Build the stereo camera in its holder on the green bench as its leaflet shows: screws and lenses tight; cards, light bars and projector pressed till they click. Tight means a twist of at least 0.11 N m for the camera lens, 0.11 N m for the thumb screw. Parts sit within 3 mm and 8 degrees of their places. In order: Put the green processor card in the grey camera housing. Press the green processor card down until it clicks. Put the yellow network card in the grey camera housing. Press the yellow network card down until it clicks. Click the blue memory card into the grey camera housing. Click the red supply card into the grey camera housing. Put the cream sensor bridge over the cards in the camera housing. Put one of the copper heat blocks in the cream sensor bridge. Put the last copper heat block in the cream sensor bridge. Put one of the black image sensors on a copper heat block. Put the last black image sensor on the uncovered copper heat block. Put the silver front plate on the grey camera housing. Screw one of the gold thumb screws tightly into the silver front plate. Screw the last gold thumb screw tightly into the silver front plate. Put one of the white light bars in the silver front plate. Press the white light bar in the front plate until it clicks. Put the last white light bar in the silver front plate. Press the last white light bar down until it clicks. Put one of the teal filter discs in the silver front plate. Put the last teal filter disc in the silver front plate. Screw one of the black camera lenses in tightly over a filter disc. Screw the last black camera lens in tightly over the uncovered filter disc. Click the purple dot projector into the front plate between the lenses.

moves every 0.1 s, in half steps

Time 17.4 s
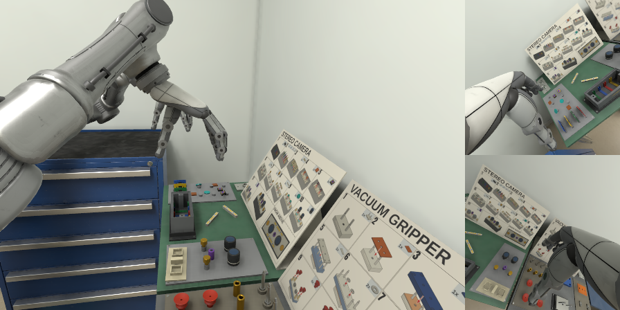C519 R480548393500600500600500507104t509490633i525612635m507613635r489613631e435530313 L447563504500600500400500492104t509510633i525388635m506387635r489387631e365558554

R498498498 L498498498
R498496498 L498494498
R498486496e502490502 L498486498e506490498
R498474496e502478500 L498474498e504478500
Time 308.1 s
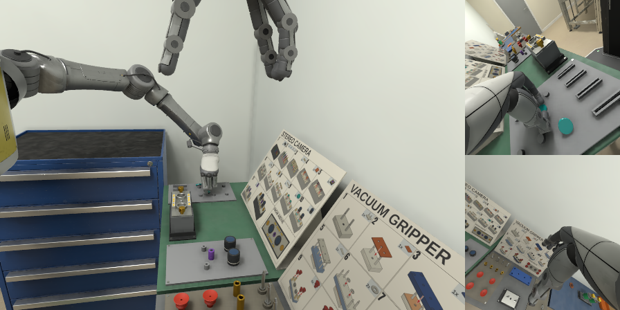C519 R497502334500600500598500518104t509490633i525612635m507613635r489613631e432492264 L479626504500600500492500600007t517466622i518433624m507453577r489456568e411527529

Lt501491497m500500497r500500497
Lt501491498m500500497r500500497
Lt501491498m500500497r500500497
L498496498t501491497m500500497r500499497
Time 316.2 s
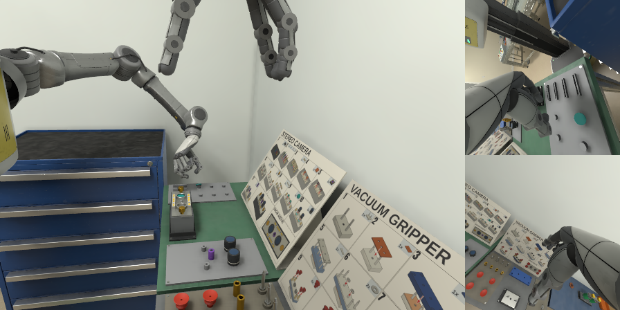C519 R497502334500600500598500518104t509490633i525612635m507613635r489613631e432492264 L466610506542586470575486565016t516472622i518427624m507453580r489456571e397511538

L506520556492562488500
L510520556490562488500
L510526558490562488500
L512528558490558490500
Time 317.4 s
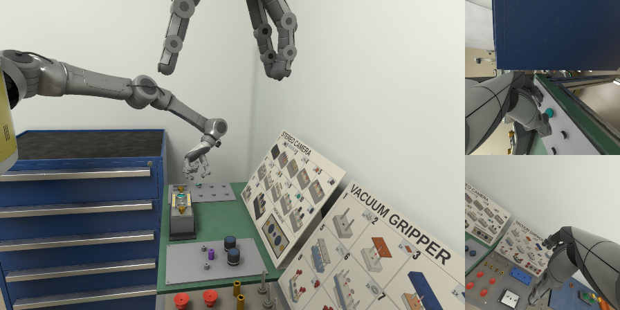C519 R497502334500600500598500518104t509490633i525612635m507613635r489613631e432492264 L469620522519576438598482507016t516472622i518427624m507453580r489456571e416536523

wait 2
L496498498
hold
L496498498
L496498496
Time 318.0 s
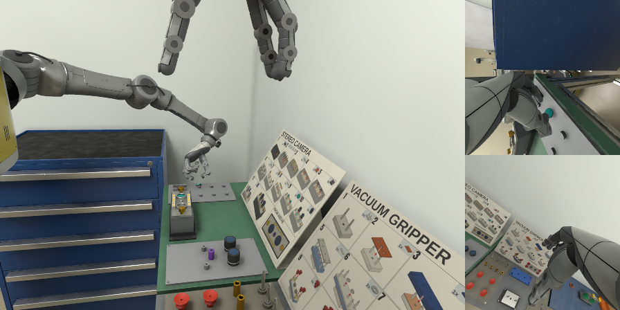C519 R497502334500600500598500518104t509490633i525612635m507613635r489613631e432492264 L469620522519576438598482507016t516472622i518427624m507453580r489456571e416535523

hold
hold
hold
L502508490506498498500
L505518482512496498500
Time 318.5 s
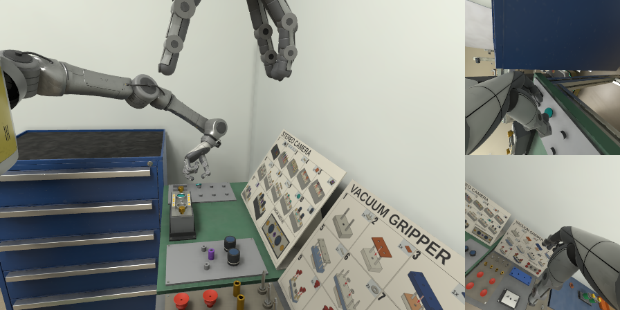C519 R497502334500600500598500518104t509490633i525612635m507613635r489613631e432492264 L470621521520577439598481508016t516472622i518427624m507453580r489456571e415535524

L503520480510498500500
L501516484
L500510490
hold
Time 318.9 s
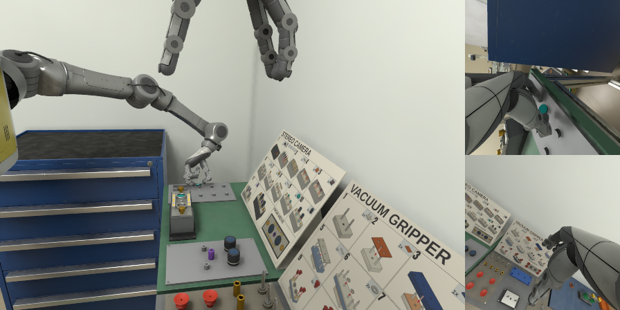C519 R498502334500600500598500518104t509490633i525612635m507613635r489613631e432492264 L471625518520579443598481508016t516472622i518427624m507453580r489456571e416535523

hold
Lt500497500i500503500
L498498498t501496500i501505500
hold
Lt501496500i501505500
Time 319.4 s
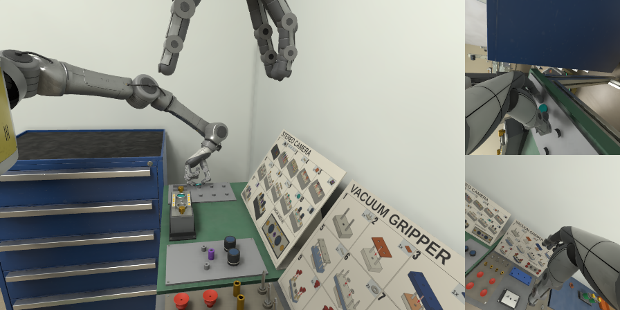C519 R497502334500600500598500518104t509490633i525612635m507613635r489613631e432492264 L471625518520579443598480508011t517469622i518430624m507453580r489456571e416535523

Lt500496500i500505500
Lt500496500i500505500
Lt500499500i500501499
Lt500497499i501504498m500500498r500500499
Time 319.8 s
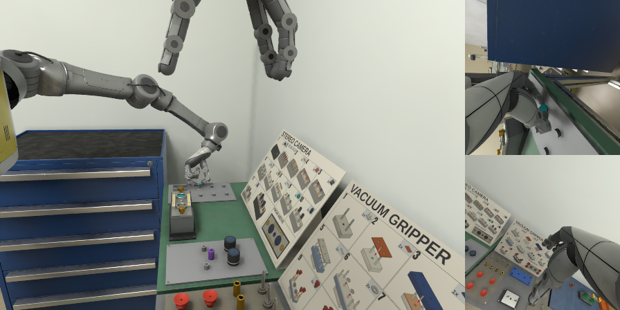C519 R497502334500600500598500518104t509490633i525612635m507613635r489613631e432492264 L471625518520579443598480508007t517467622i518433624m507453580r489456571e416535523

Lt500494498i501507497m500500496r500500497
Lt500492498i501508497
Lt500492498m500500497r500500497
Lt501492497i502509496m500500497r500500497
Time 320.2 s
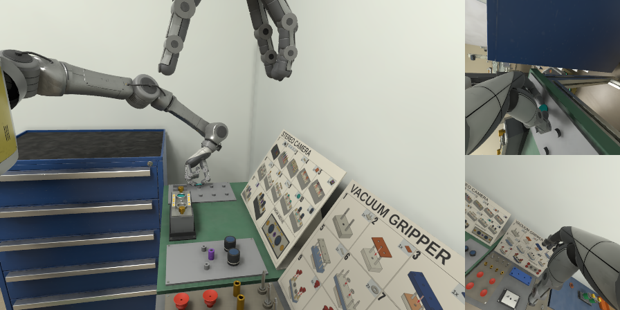C519 R497502334500600500598500518104t509490633i525612635m507613635r489613631e432492264 L471625518520579443598480508007t517467622i518434624m507453576r489456568e416535523

Lt501492497m500500497r500500497
Lt500492497m500500497r500500497
Lt501492497m500500497r500499497
L496488498502500500500
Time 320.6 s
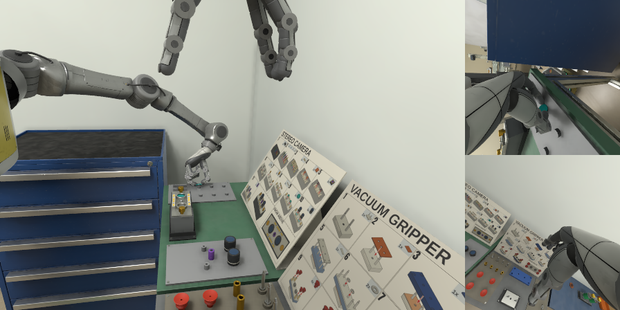C519 R497502334500600500598500518104t509490633i525612635m507613635r489613631e432492264 L471625518520579443598480508007t517467622i519434624m507452572r489456564e416535523

L496468494504498502500t501492497m500500497r500499497
L496450488506498502500
L497446478508498502500t501492498m500499497r500499498
L495448466510498504500e502442504
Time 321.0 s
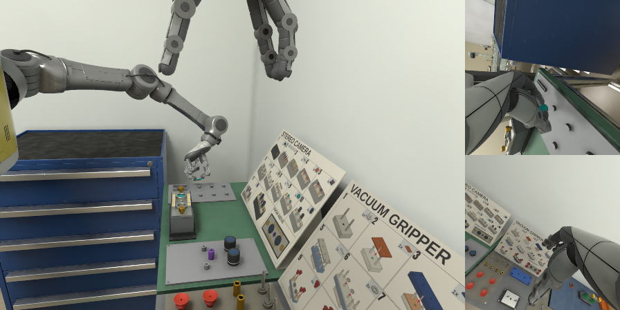C519 R497502334500600500598500518104t509490633i525612635m507613635r489613631e432492264 L471617516520582447598481508007t517467622i519434624m507452569r489455561e415525526

Re506502504 L494452454512496506500e508442496
L494456442514496507500
L493460430516496509500
L493464418518494509500
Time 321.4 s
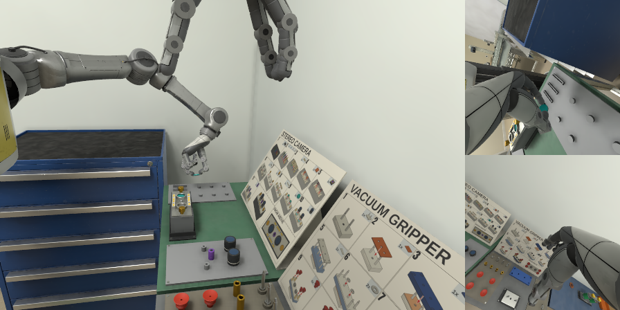C519 R497502334500600500598500518104t509490633i525612635m507613635r489613631e432492264 L470609506519587455598484509008t517467622i519434624m507451568r489454561e415512526

L491470410520494511500
L490474402520494511500t500494498i500505498r500499499
L492478398522494511500t500496499i500502500
L492484402522494511500t500502502i499497504m499501512r500503511e542488454
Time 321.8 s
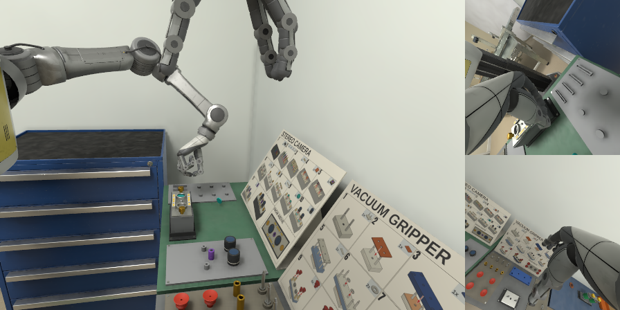C519 R497502334500600500598500518104t509490633i525612635m507613635r489613631e432492264 L468603485513595473599490512000t518458620i520443620m507451568r489454560e421503519

L494490438512496508500t500500503i500499504
L495496478t500499502i500501502
Lt500496501i500505500m500500503
Lt500499500i500501500
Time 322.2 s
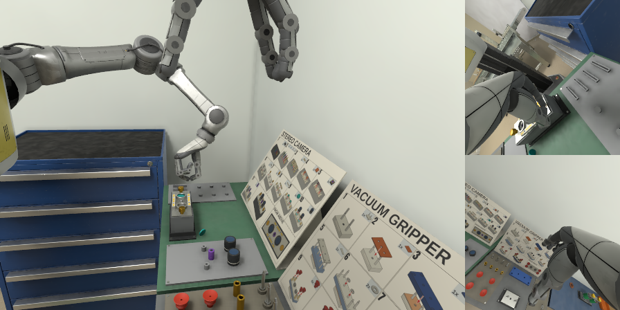C519 R498502334500600500598500518104t509490633i525612635m507613635r489613631e432492264 L468602477510597479599492513000t518457623i520442624m506453580r489457571e424503516

L498498502500500500500t500496498i500504498m500500499r500499499
Lt501493497i501507496m500500497r500500497
Lt501492497i502508496m500500496r500500497
Lt500497499i500503499m500500497r500500497
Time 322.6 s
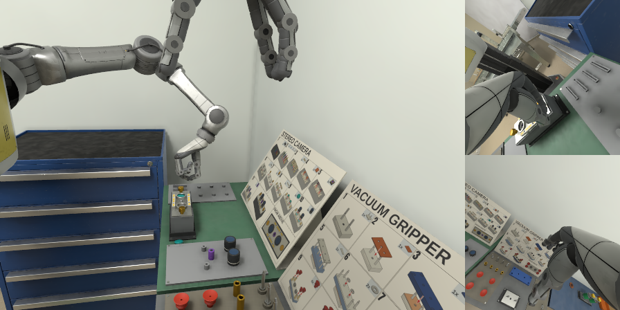C519 R498502334500600500598500518104t509490633i525612635m507613635r489613631e432492264 L468602477510597479599492513000t519456622i520444623m507453577r489457569e425503515

Li500503499m500500497r500500497
L496494498i500502499m500500497r500499497
L497480486502500500500t501498499
L497468468504500502500t500499500i500501499
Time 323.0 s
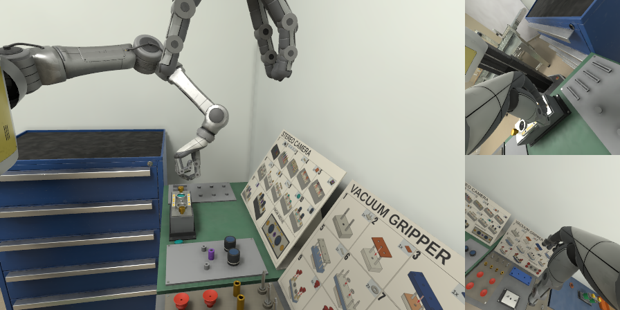C519 R498502334500600500598500518104t509490633i525612635m507613635r489613631e432492264 L468600476510597479599492513000t519456622i520444624m507453573r489456565e425501515

L496470438506500504500t499505500i499495500m500500502r500500502
L497478414506498504500t498513500i498486500r500501505
L497488404508498504500t497517500i498482500m500500502r500501506
L497494406508500504500m500500502
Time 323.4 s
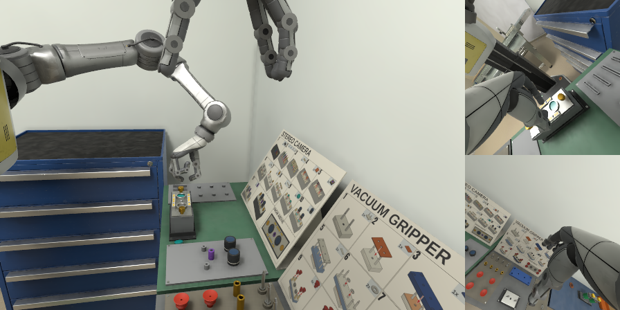C519 R497502334500600500598500518104t509490633i525612635m507613635r489613631e432492264 L467596462508598483599494514005t517465622i518434624m507453575r489457569e430498507

L497502410508500506500t499506500m500500502e545502430
L497508416508498506500m500500504
L497514424508498504500
L496520432506498502500i500501500
